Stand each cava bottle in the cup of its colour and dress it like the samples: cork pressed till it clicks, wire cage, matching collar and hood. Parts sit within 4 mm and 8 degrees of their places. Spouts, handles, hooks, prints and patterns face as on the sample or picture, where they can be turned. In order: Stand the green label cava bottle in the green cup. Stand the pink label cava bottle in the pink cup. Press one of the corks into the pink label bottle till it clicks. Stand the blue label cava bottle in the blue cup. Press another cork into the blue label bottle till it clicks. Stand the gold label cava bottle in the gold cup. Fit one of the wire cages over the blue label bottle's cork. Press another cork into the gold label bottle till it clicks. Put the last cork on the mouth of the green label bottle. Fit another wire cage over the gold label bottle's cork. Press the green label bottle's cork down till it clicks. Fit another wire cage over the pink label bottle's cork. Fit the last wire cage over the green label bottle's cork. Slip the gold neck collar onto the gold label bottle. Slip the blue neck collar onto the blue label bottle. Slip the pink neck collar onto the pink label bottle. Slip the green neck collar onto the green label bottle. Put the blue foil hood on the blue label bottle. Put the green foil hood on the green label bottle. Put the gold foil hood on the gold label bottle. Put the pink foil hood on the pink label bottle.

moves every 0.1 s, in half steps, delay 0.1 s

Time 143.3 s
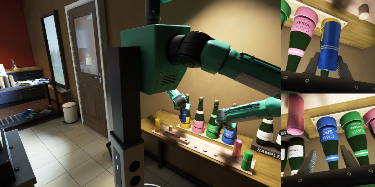C517 R642634474552565556427500568060e638545375 L587625533536564568412500547042e536564581

R512520395e469478420 L583456440501510498500
R512520395500500500497e466478425 L583454440498510499500
R513520398e466476433 L585454441498510499500
R510518403e468476441 L584454443500510500500
R508516416e472480453 L582456442500510500500
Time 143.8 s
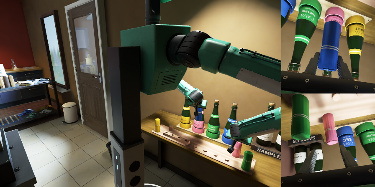C517 R646640445551565556426499568057e629538354 L610613517542564564416500555042e554559568

R508512432e477486465 L585454441498512499500
R504508451e484490476 L585454441498512499500
R504504467 L584454443501510498500
R499502486 L581456444500510500500
L578456444498510499500
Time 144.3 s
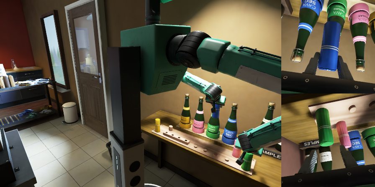C517 R648643431551565556426500568057e624534344 L634602501547564560422499562042e568552553

L567460452498508499500
L553468462499508497500
L538476472
L525484482500504500500
L510490492
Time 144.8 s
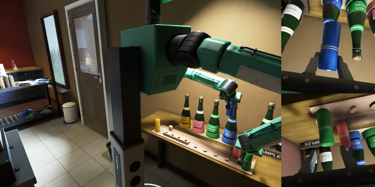C517 R648643431552565556426500568057e624534344 L649593490552564557426500567042e576545540

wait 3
L497498501
hold
hold
R497496501
hold
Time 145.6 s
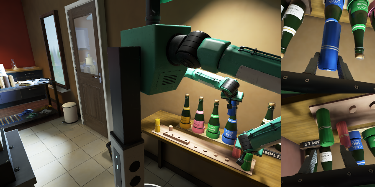C517 R648643431552565556426500568057e624534344 L651593489552564556426500568042e577545539

hold
hold
R507506511 L501478503
R518514520500500500497 L503454507
R521522524 L507430511
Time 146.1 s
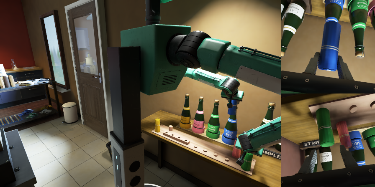C517 R649644432551565556426500568057e624534345 L651590489552564556426500568042e577544539

R517530522 L512414519e514450515
R508536514 L520418529
R500536504499500497500 L530436539
R496530500 L539466547
R497520501500500500497 L543490549
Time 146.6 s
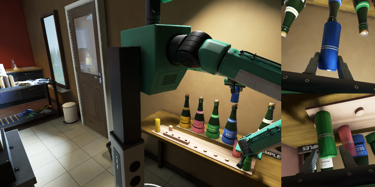C517 R652653436552564556426500568054e626541351 L657571496552565556426500568042e579533544

R499510502 L532520540
R498504499500500500497 L517542526
L504568512
R497498501500500500497 L499586502
L497592498
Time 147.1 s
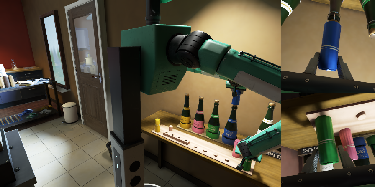C517 R653655436552564557426500568045e626544353 L664583504552564556426500568042e578535546

R497498501500500500497 L496588500
L495574501
R497498501498500499497 L496554500
L496536500
L496526500500500500523
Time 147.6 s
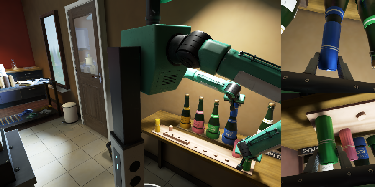C517 R652655436552565556426500567042e626544353 L664603504552564557426500568042e575546541

R498498499500500500496 L497514501
R498498499500500500509 L497506501
hold
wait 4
L495496501
hold
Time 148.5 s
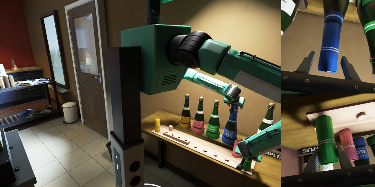C517 R653655436552565556426500567042e626544353 L664606504552564557426500568065e575548540

hold
hold
L487486490
L477472479
L469464470
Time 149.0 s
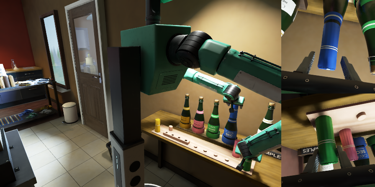C517 R653655436552565556426500567042e626544353 L662604502552564557426500568065e575548541

L465466469e505488499
L463478476e502492501
R499494502 L459494487500500500500
R498478503 L442512503
R496458502 L423522519
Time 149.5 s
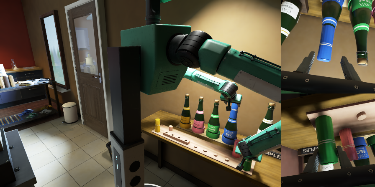C517 R653655436552565556426500567042e626543353 L653599496552564556427500568065e575546542

R496444500 L407528530
R496438502 L400530533500500500497
R489430514e503460483 L399532535500500500496
R480426530e507466492 L401534536
R470428554501500498500e515478507 L403534537
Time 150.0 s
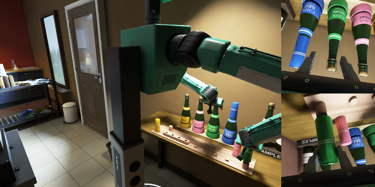C517 R651639438552565556426500568042e626534347 L628608504552564556427500568061e565553556

R461434572 L403532537
R460438586 L399532539
R464440590 L402532539
R467442593 L403534537e453516539
R470442592 L403534537e453512539
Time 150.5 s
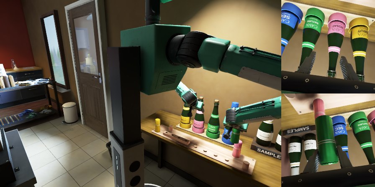C517 R642622459552564556426500568042e632533354 L602617514552565556427500568061e552559570

R472444593 L403534537
R471442595e540504585 L400532538
R473442596e538502591 L402532539
R474444594e535500593 L403534537500498500497
R475446592 L403534537
